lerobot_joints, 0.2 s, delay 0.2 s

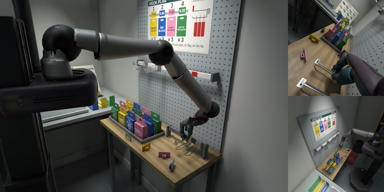R joints -1 97 -12 41 56 67 -139, 603 79 80, 1 5 -100, -26 96 4, 0, tips 15 39 124, 24 54 126, 6 54 125, -10 40 64, -21 40 57. Torso joints 913. Base. Camera 84 -668 606, 34 89 -31, 93 -35 0
{"j1.pos": -1.2, "j2.pos": 96.6, "j3.pos": -11.9, "j4.pos": 41.4, "j5.pos": 56.3, "j6.pos": 67.5, "j7.pos": -139.3, "grip.pos": 0, "thumb_x.pos": 15.2, "thumb_y.pos": 38.8, "thumb_z.pos": 124.4, "index_x.pos": 23.7, "index_y.pos": 53.6, "index_z.pos": 126.0, "middle_x.pos": 6.1, "middle_y.pos": 54.1, "middle_z.pos": 125.1, "ring_x.pos": -9.7, "ring_y.pos": 40.3, "ring_z.pos": 63.5, "little_x.pos": -21.3, "little_y.pos": 39.6, "little_z.pos": 57.1, "t1.pos": 913.0, "forward.pos": 0.0, "left.pos": 0.0, "turn_left.pos": 0.0}

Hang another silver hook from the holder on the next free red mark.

{"j1.pos": -1.9, "j2.pos": 91.2, "j3.pos": -12.1, "j4.pos": 47.3, "j5.pos": 56.5, "j6.pos": 67.6, "j7.pos": -140.1, "grip.pos": 0, "thumb_x.pos": 16.2, "thumb_y.pos": 46.8, "thumb_z.pos": 121.4, "index_x.pos": 22.7, "index_y.pos": 48.1, "index_z.pos": 123.8, "middle_x.pos": 6.0, "middle_y.pos": 50.8, "middle_z.pos": 124.0, "ring_x.pos": -9.7, "ring_y.pos": 40.3, "ring_z.pos": 59.1, "little_x.pos": -20.3, "little_y.pos": 40.6, "little_z.pos": 55.1, "t1.pos": 912.3, "forward.pos": -0.1, "left.pos": 0.1, "turn_left.pos": 0.0}
